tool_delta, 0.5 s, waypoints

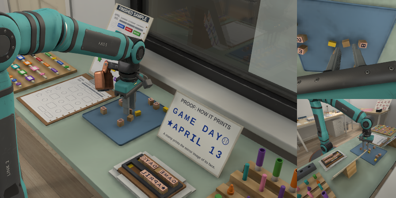R -54 743 1133, 0 100 0, -50 0 -87, 29. Camera 1536, 1 53 85, 100 -2 0

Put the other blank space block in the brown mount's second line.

R500500525500500498500
